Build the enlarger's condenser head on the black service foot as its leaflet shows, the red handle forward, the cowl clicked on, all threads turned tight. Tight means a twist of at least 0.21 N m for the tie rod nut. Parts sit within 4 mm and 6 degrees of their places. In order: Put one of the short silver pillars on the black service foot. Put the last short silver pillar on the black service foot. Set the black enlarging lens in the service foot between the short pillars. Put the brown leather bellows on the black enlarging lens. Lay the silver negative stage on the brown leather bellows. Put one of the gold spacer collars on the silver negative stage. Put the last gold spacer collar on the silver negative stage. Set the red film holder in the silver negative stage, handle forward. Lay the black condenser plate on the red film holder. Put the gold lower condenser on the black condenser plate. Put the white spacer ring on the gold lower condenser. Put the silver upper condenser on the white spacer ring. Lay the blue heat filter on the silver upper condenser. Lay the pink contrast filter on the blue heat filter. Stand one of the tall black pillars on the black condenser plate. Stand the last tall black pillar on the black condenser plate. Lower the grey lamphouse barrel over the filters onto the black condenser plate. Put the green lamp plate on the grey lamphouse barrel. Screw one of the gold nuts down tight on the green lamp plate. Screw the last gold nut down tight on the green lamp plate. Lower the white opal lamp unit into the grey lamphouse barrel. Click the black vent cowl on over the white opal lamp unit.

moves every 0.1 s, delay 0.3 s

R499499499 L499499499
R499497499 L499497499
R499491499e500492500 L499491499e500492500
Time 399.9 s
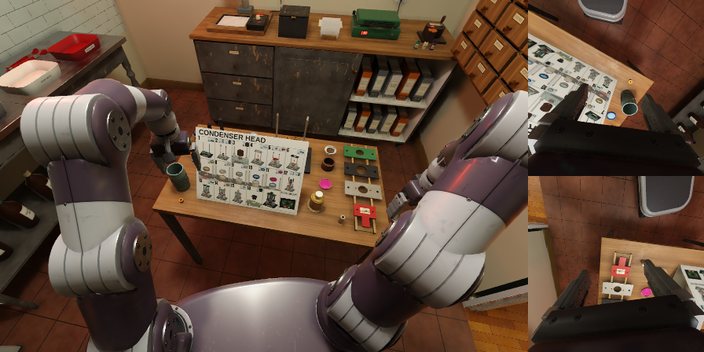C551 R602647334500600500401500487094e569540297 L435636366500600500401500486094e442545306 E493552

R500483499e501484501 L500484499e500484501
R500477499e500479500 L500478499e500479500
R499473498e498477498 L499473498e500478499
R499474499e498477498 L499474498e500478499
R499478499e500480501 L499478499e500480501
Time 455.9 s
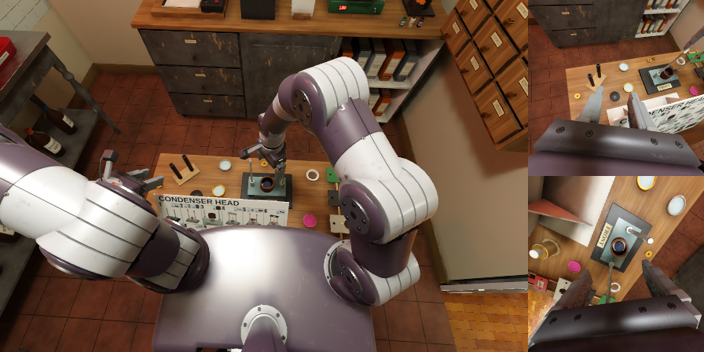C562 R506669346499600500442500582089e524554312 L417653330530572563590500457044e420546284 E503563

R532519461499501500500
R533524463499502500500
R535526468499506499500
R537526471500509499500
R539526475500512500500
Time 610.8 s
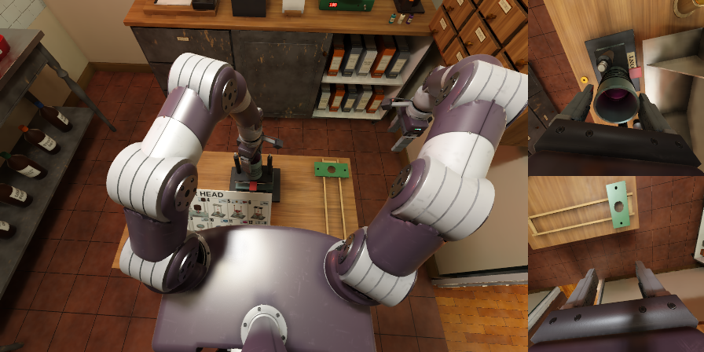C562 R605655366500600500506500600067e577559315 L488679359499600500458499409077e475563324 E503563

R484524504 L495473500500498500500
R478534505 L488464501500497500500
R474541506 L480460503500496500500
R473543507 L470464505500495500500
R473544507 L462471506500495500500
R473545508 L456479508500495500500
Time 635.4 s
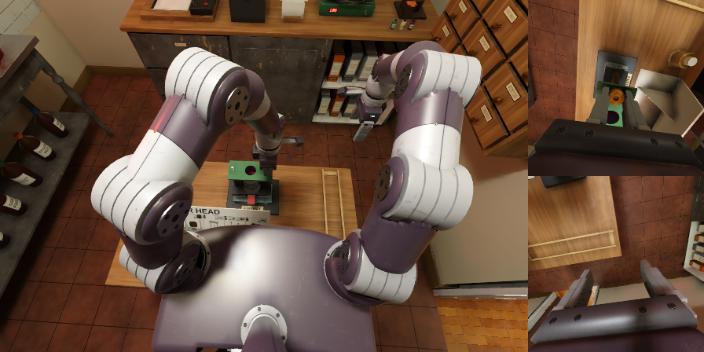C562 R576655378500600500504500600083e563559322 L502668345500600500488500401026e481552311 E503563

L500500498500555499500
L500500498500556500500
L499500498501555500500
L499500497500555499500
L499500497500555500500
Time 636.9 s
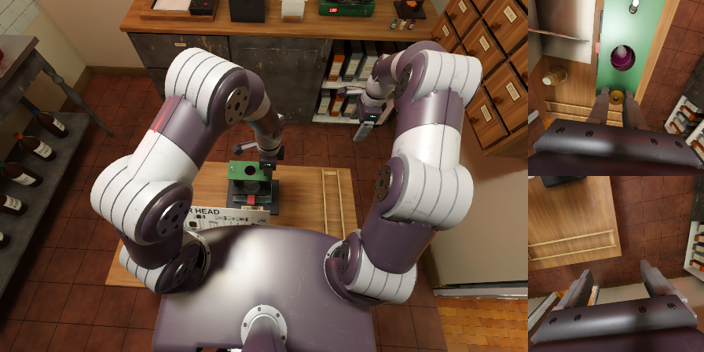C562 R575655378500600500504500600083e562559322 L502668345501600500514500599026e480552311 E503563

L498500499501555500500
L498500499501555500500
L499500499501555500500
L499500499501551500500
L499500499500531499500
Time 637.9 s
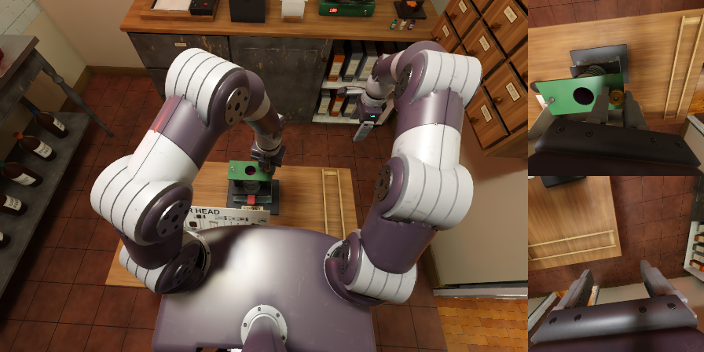C562 R575655378500600500504500600083e562559322 L502668345500600500594500467026e480553311 E503563

L499500499500477500510
L499500499500454500500
L499500499500446500500
L499499499500445500500
L500498499500445500500
L500498499500445500500
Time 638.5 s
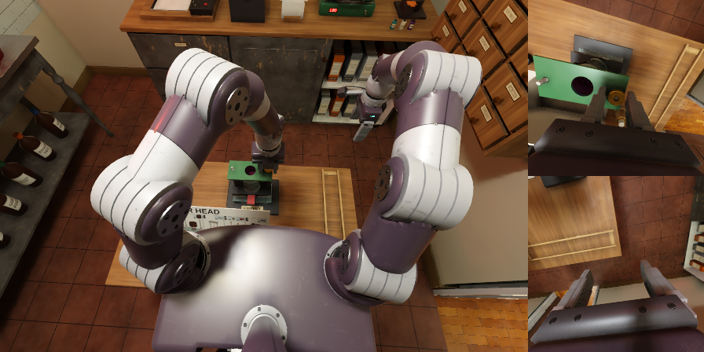C562 R575655378500600500504500600083e562559322 L502668345500600500599500511036e481553311 E503563

L499499499500446500500
L499499499499446500500
L499499499499446500500
L499499499500446500500
L499499499500446500500
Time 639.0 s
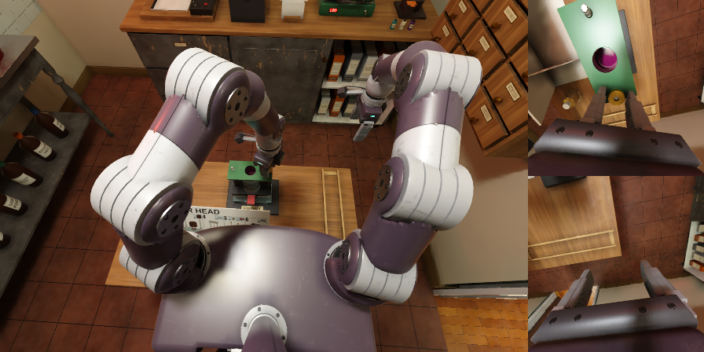C562 R575655378500600500504500600083e562559322 L502668345500600500530500595036e481552311 E503563

L499499499500446500500
L499500499500446500500
L500500499500446500500
L499499499499446499500
L499499499499446499500
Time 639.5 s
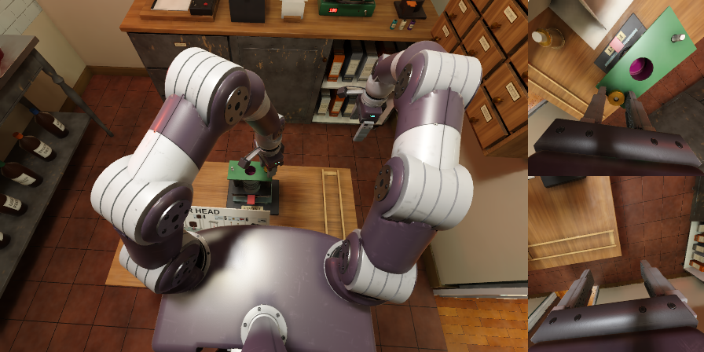C562 R575655378500600500504500600083e562559322 L502668345500600500433500574036e481552311 E503563

L499499499500446500500
L499499499500446500500
L499499499500445500500
L499499499500446500500
L499499499500446500500
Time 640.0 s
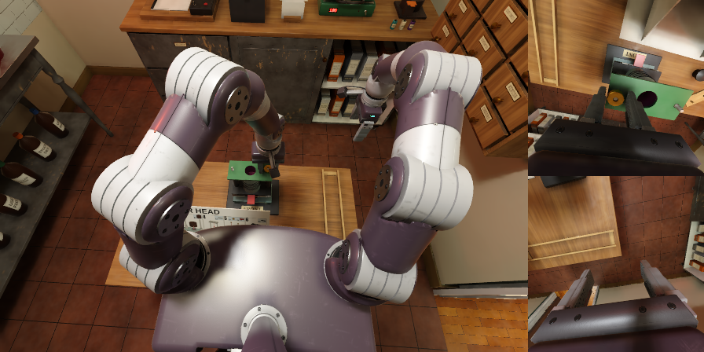C562 R575655378500600500504500600083e562559322 L502668345500600500401500490036e481552311 E503563

L499499499500446500500
L499500499500446499500
L500500499500446499500
L499499499500446500500
L499499499500446500500
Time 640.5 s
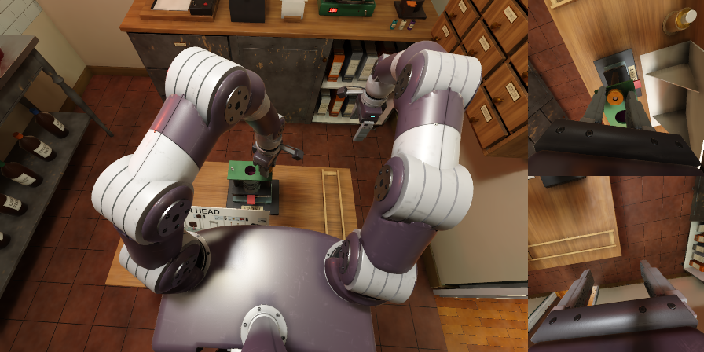C562 R575655378500600500504500600083e562559322 L502668345500600500469500405036e481552311 E503563

L499499499500446500500
L499499499500450500500
L500499499500469500500
L500499499500489500500
hold
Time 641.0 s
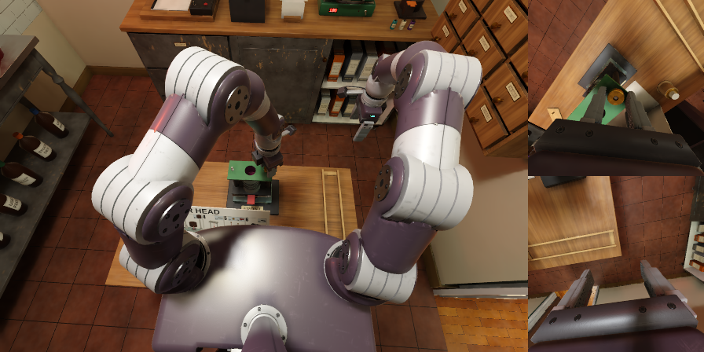C562 R575655378500600500504500600083e562559322 L502668345500600500564500423036e481552311 E503563

hold
L499499499500524500464
L499499499500547500500
L499500498500553500500
L499500498500554500500
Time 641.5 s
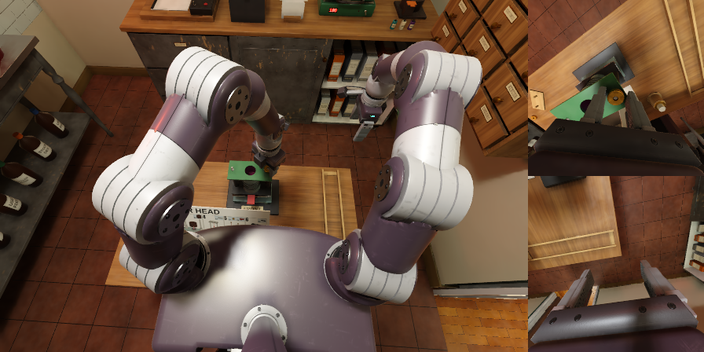C562 R575655378500600500504500600083e562559322 L502668345500600500568500426036e481552311 E503563

L499500498500554500500
L499500498500555500500
L499500498500554500500
L499500498500554499500
L499500498500554499500
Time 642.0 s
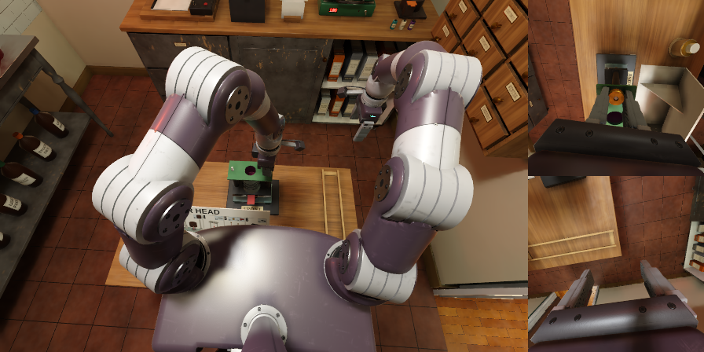C562 R575655378500600500504500600083e562559321 L502668345500600500462500408027e481552311 E503563

L499500498501554500500
L499500498501555500500
L499500498500555500500
L499500498500554500500
L499500498500554500500
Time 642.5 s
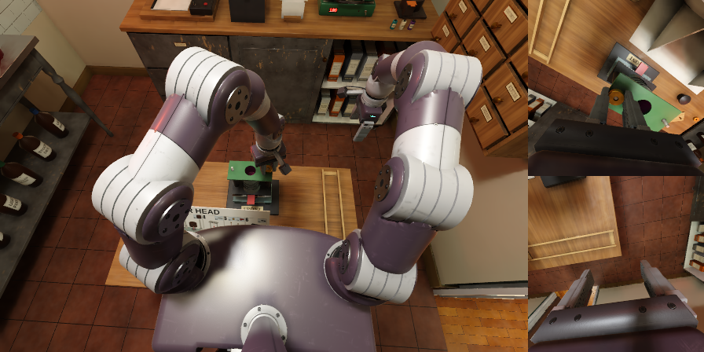C562 R575655378500600500504500600083e562559321 L502668345500600500403500476027e481552311 E503563

L499500498500554500500
L499500498500554500500
L499500498500554500500
L499500498500554500500
L499500498501554500500
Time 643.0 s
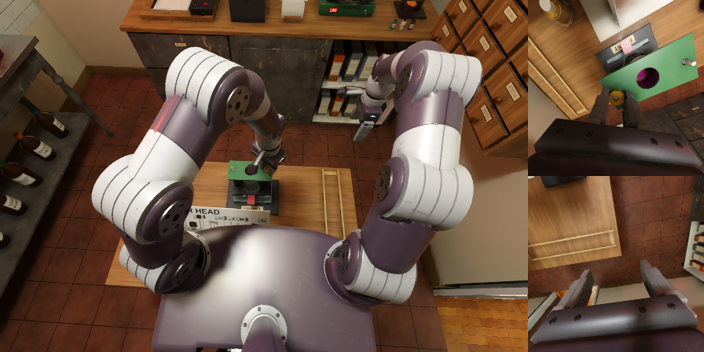C562 R575655378500600500504500600083e562559321 L502668345500600500438500578027e481552311 E503563

L499500498501555500500
L499500498500554500500
L499500498500554500500
L499500498501555500500
L499500498501555500500
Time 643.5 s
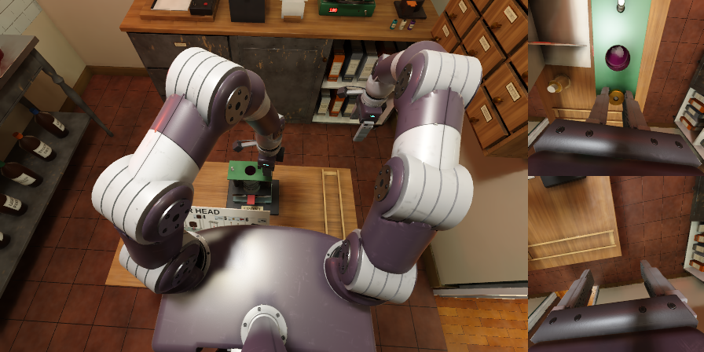C562 R575655378500600500504500600083e562559321 L502668345500600500527500596027e481552311 E503563

L499500498500554500500
L499500498500554499500
L499500498500554499500
L499500498500550500500
L499500498500531500500
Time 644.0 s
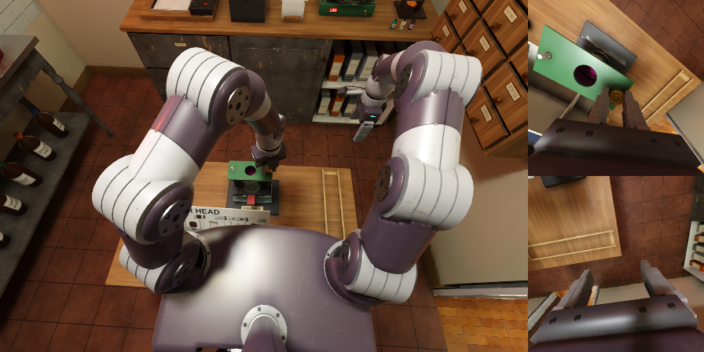C562 R575655378500600500504500600083e562559321 L502668345500600500599500515027e481552311 E503563

L499499498500511499500
hold
hold
L499499498500476500510
L499499498500453500509
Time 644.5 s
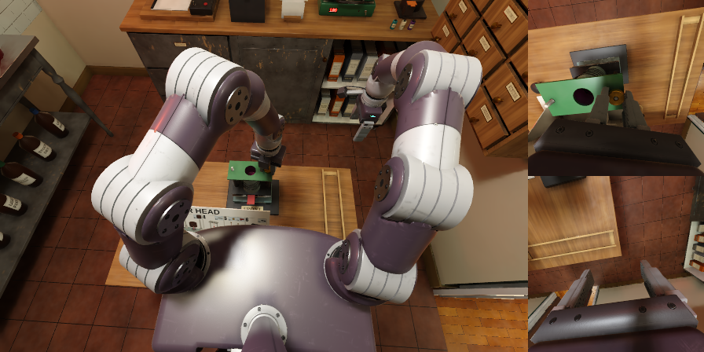C562 R575655378500600500504500600083e562559321 L502668345500600500594500466027e481552311 E503563

L499499498499445500500
L500499500500445500500
L500500500500446500500
L499500499500446499500
L499499499500445500500
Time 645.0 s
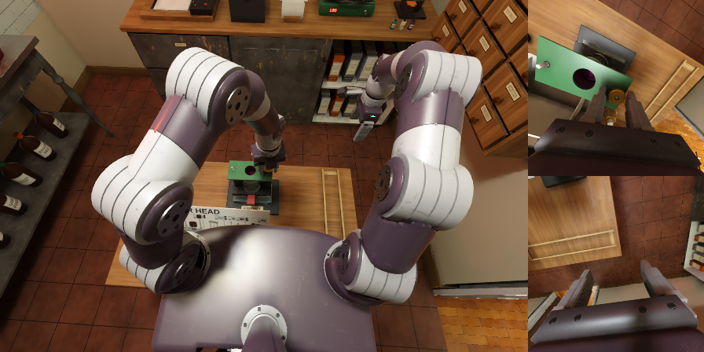C562 R575655378500600500504500600083e562559322 L502668345500600500595500532036e481552311 E503563

L499499499499446500500
L499499499499446500500
L499499500500446500500
L499499500500446500500
L499499499500446500500
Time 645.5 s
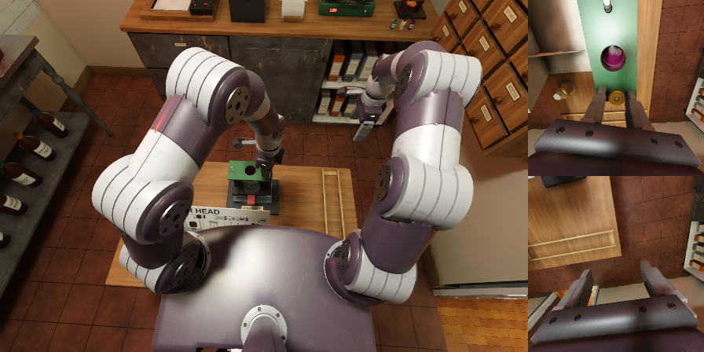C562 R575655378500600500504500600083e562559322 L502668345501600500520500598036e481552311 E503563

L499499499500445500500
L500499499500446500500
L499500499499446500500
L499500499499446499500
L499499499500446499500
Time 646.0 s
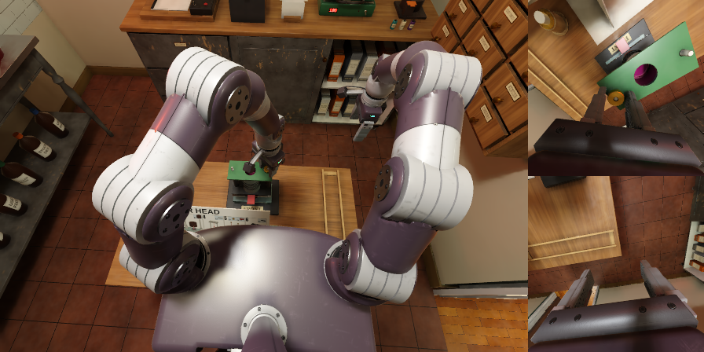C562 R575655378500600500504500600083e562559322 L502668345500600500419500559036e481552311 E503563

L499499499500445500500
L499499499500445500500
L499499499500446500500
L499499499500446500500
L499500498499446500500
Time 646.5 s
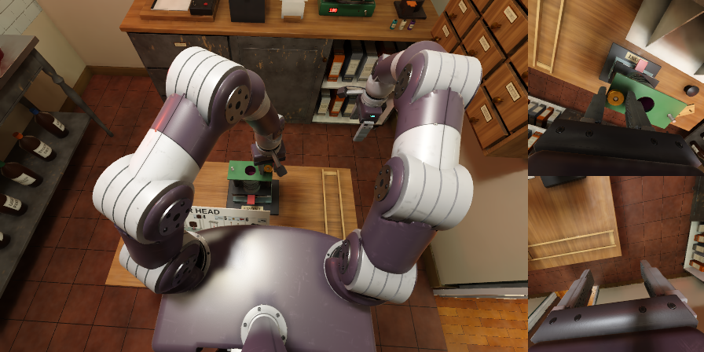C562 R575655378500600500504500600083e562559322 L502668345500600500405500469036e481552312 E503563

L499500498500446500500
L499499499500446500500
L499499499500446499500
L499499499500446500500
L499499499500445500500
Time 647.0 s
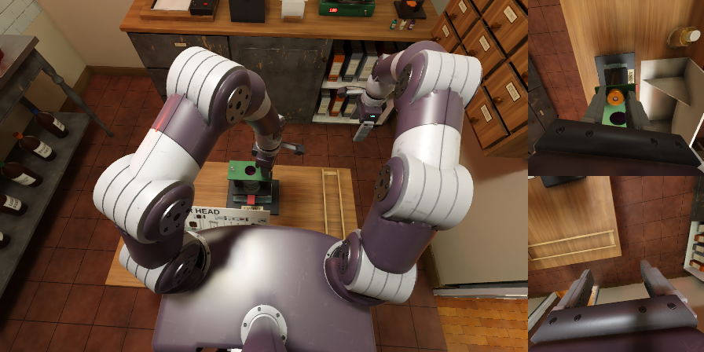C562 R575655378500600500504500600083e562559322 L502668345500600500489500401036e481552312 E503563

L500499499500449500500
L499500499500469500500
L499500499
L499499499500499500500
hold
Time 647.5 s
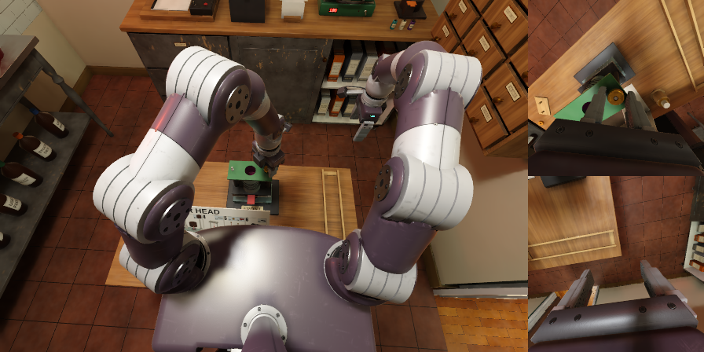C562 R575655378500600500504500600083e562559322 L502668345500600500571500429036e481552312 E503563

L499499499500504500464
L499499499500523500500
L499500499501544500500
L499500499501553500500
L499500498500554500500
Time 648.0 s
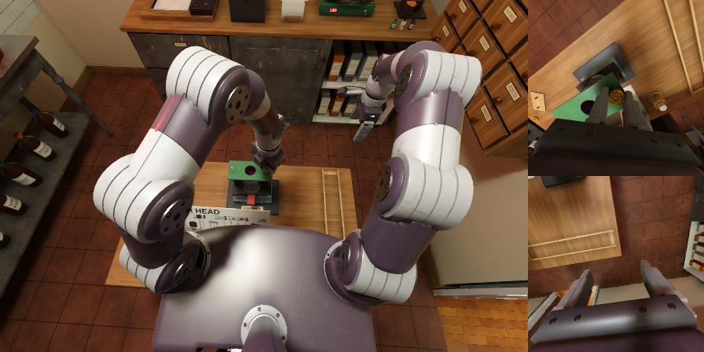C562 R575655378500600500504500600083e562559322 L502668345500600500560499420027e481552312 E503563

L499499498500555500500
L499500498500554500500
L499500498500554500500
L499500498500554500500
L499500498501554500500
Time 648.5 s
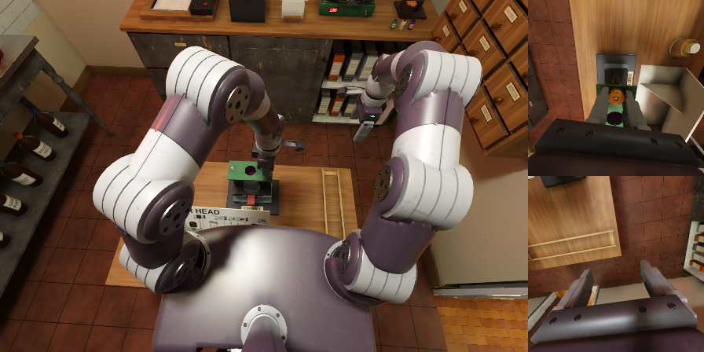C562 R575655378500600500504500600083e562559321 L502668345500600500463500407027e481552311 E503563

L499500498501554500500
L499500498500555500500
L499500498500554500500
L499499498500554500500
L499499498500554500500
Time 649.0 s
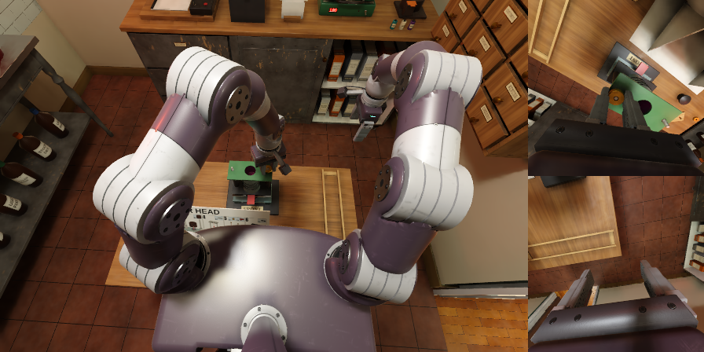C562 R575655378500600500504500600083e562559321 L502668345500600500401500486027e481552311 E503563

L499499498500554500500
L499499498500554500500
L499499498500554500500
L499499498500554500500
L499500498501554500500
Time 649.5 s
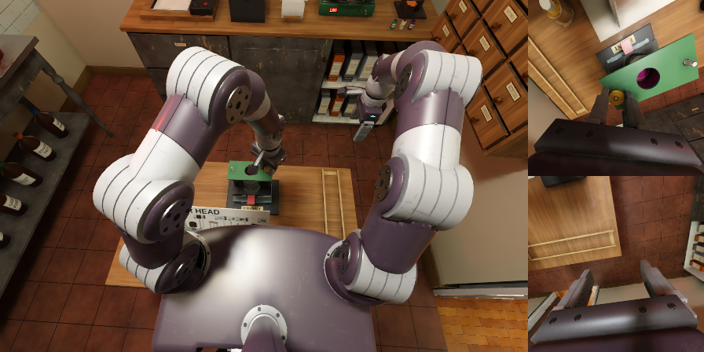C562 R575655378500600500504500600083e562559321 L502668345500600500430500571027e481552311 E503563

L499500498501554500500
L498500498501554500500
L498499498501555500500
L498499498501554500500
L498499498501554500500
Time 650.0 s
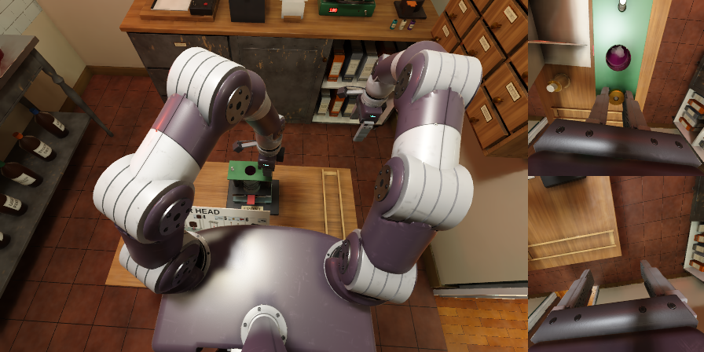C562 R575655378500600500504500600083e562559321 L502668345500600500536500593027e481552312 E503563

L498499498501555500500
L499499499500554500500
L499499499500554500500
L499499499500551500500
L499499499501531499500
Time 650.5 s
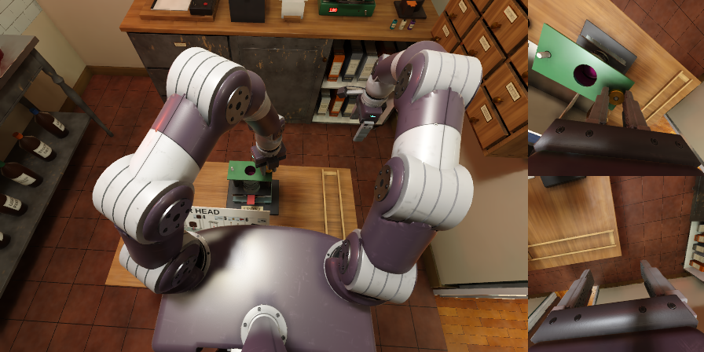C562 R575655378500600500504500600083e562559321 L502668345500600500599500516027e481553311 E503563

L499499499500510499500
hold
L499499499500500500500
hold
hold
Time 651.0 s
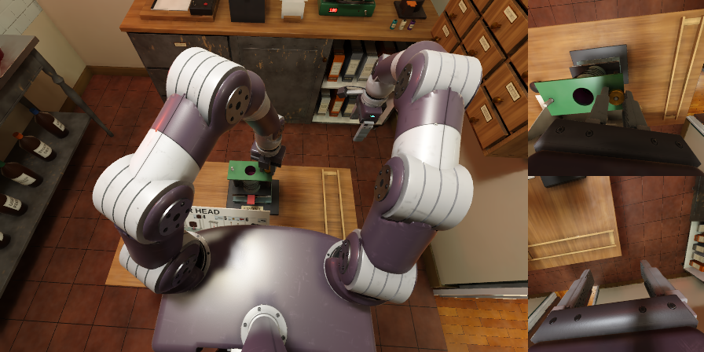C562 R575655378500600500504500600083e562559322 L502668345500600500595500468027e481553312 E503563

L499499499500475500510
L499499499500450500509
L499499499500442500500
L499499499500442500500
L500500499500442500500
L500500499500441500500
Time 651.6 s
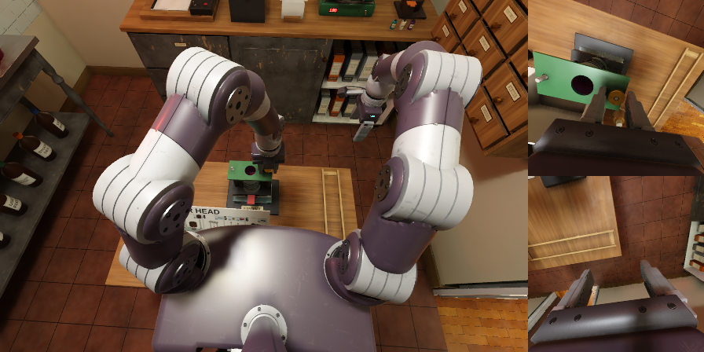C562 R575655378500600500504500600083e562559322 L502668345500600500596500527036e481552312 E503563

L499499499499442500500
L499499499499442500500
L499499499500442500500
L499499499500442500500
L499499499500442500500
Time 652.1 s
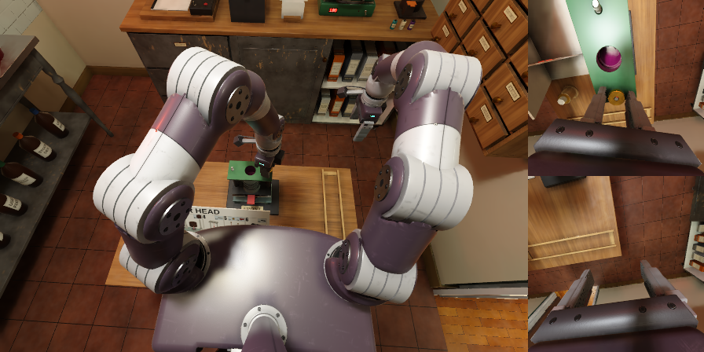C562 R575655378500600500504500600083e562559322 L502668345500600500518500598036e481553312 E503563

L499500499500441500500
L499500499499442500500
L499499499499442499500
L499499499500441500500
L499499499500442500500
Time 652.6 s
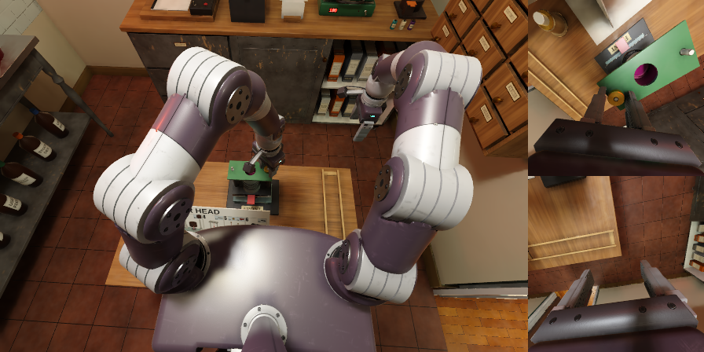C562 R575655378500600500504500600083e562559322 L502668345500600500426500567036e481552312 E503563

L499499499500442500500
L499499499500441500500
L499500499500442499500
L499499499500442499500
L499499498500442500500
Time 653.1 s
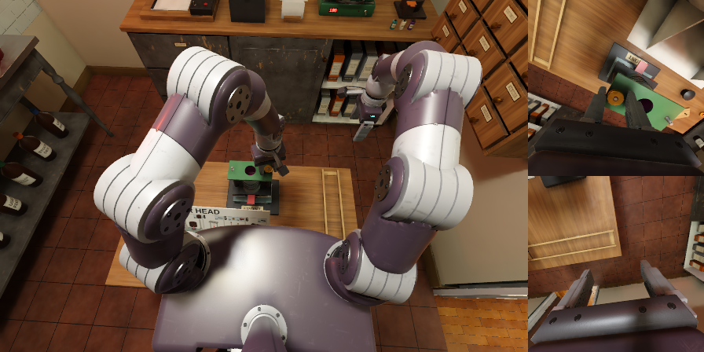C562 R575655378500600500504500600083e562559322 L502668345500600500407500463036e481552312 E503563

L499499498500442500500
L499499499500441500500
L499499499499442500500
L500500499500442500500
L499500499500446500500
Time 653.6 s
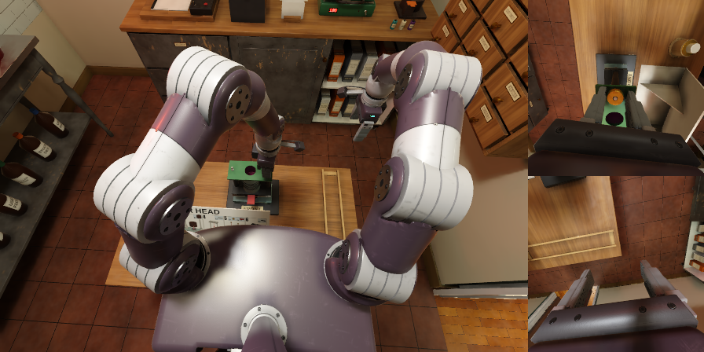C562 R575655378500600500504500600083e562559322 L502668345500600500493500400036e481552312 E503563

L499499499500466500500
hold
hold
hold
L499499499500523500464
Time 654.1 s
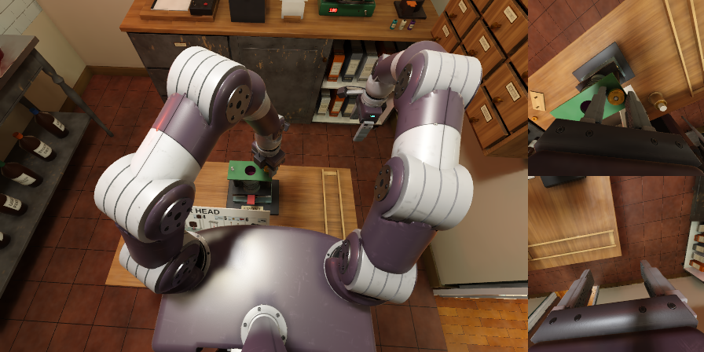C562 R575655378500600500504500600083e562559322 L502668345500600500571500430036e481552312 E503563

L499499499500546499500
L499500499500554499500
L499500499501554500500
L499500498501554500500
L500499498500554500500
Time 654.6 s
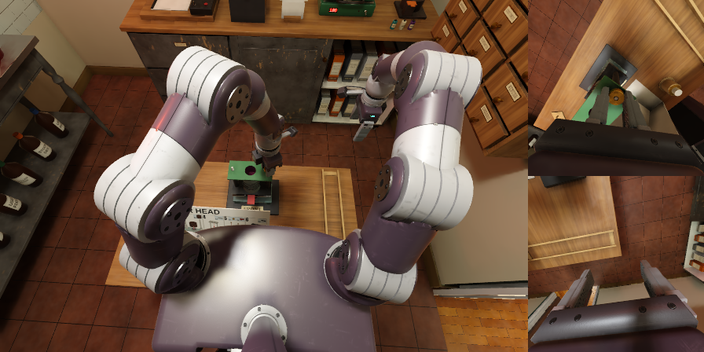C562 R576655378500600500504500600083e562559322 L502668345501600499533499406026e481552312 E503563

L500499498500554500500
L500500498500555500500
L500500498500554500500
L499500498500554500500
L499500498500554500500
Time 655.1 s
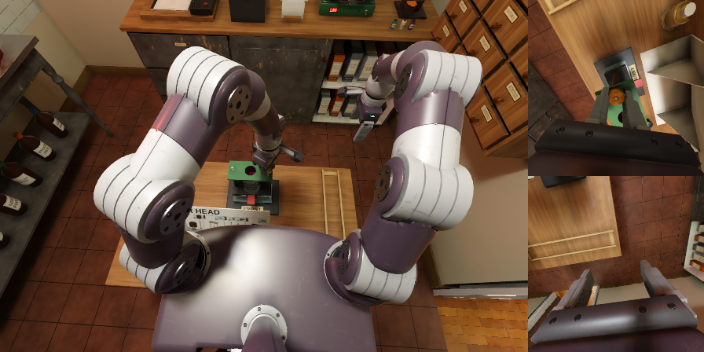C562 R576655378500600500504500600083e562559321 L502668345500600500428500431026e481552312 E503563

L499500498500554500500
L499500497500554500500
L499499497500554499500
L499499497500554500500
L499500498501554500500
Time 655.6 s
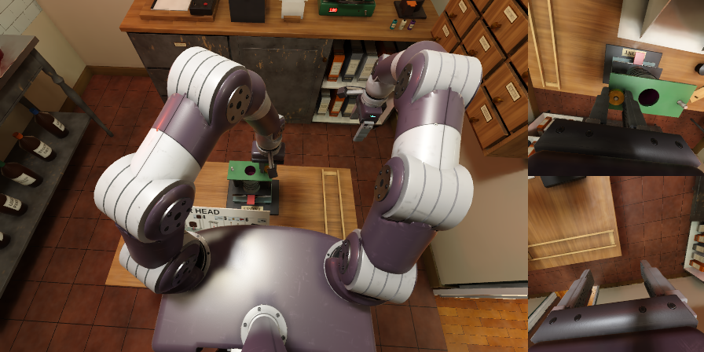C562 R575655378500600500504500600083e562559321 L502668345500600500404500527026e481553312 E503563

L499500498500554500500
L499500498500554500500
L499500498500554500500
L499500498501554500500
L499500498501554500500
